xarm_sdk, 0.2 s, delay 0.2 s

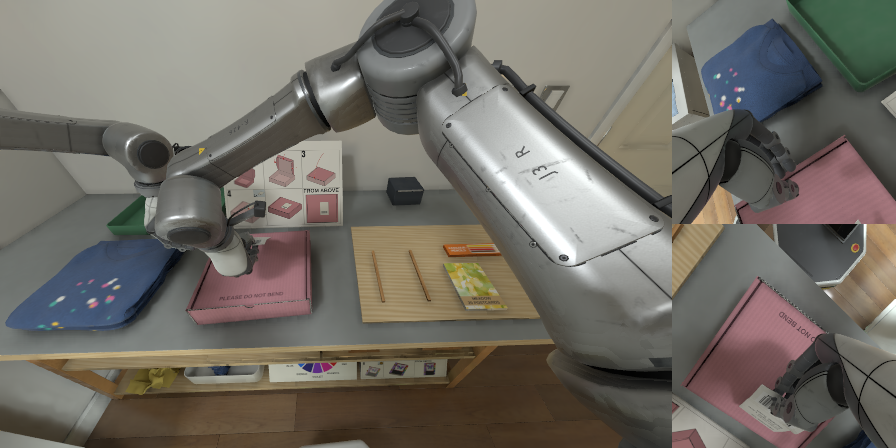R 541 168 156, 88 4 -47, -47 -2 -88, 0, tips 17 43 134, 25 56 135, 7 55 135, -11 52 132. L 585 306 153, 3 -50 -87, 4 -86 50, 11, tips 16 -37 135, 25 -64 135, 7 -64 135, -11 -65 131. Base. Head -5 39. Camera 141 -4 537, 77 -6 -63, -8 -100 0
right.set_servo_cartesian([540.8, 167.8, 156.1, -118.0, 0.1, -87.8])
right.set_gripper_position(0)
right.move_thumb(17.3, 43.2, 133.9)
right.move_index(24.5, 55.8, 135.2)
right.move_middle(6.7, 54.8, 135.2)
right.move_ring(-11.0, 51.7, 131.5)
left.set_servo_cartesian([584.6, 305.9, 152.6, 149.9, -0.2, 2.7])
left.set_gripper_position(91)
left.move_thumb(16.2, -36.9, 134.7)
left.move_index(24.9, -64.2, 135.5)
left.move_middle(6.6, -64.2, 135.4)
left.move_ring(-10.9, -64.7, 130.9)
base.move(0.0, 0.0, 0.0)
head.move(-4.6, 39.1)

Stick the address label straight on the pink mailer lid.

right.set_servo_cartesian([539.7, 167.8, 147.3, -118.0, 0.1, -87.8])
right.move_thumb(14.4, 55.4, 129.6)
right.move_index(23.1, 49.5, 132.1)
right.move_middle(6.2, 49.8, 132.6)
left.set_servo_cartesian([589.4, 287.2, 148.5, 149.8, -0.1, 2.2])
left.set_gripper_position(93)
left.move_thumb(16.0, -36.6, 134.8)
left.move_index(24.5, -63.6, 135.5)
left.move_middle(6.6, -63.8, 135.7)
left.move_ring(-11.0, -64.6, 130.8)
base.move(0.1, -0.2, 0.0)
